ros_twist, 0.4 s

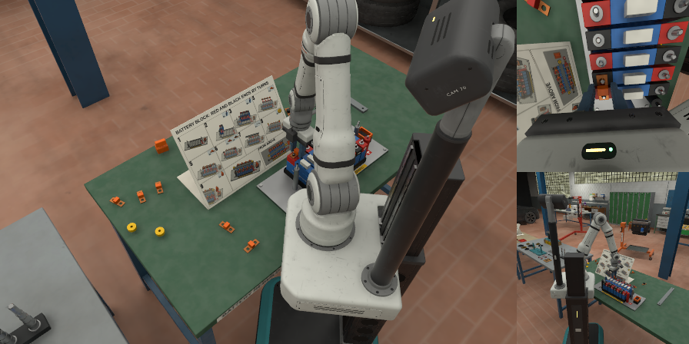R 152 -318 120, 0 0 -100, -74 68 0, 28. Base. Camera 167 630 1117, 8 -64 -76, -99 -11 -1

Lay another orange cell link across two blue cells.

twist: {linear: {x: 0.003, y: 0.000, z: 0.039}, angular: {x: 0.00, y: 0.00, z: 0.00}}
gripper: {position: 0.028}
cmd_vel: {linear: {x: 0.000, y: 0.000}, angular: {z: 0.000}}
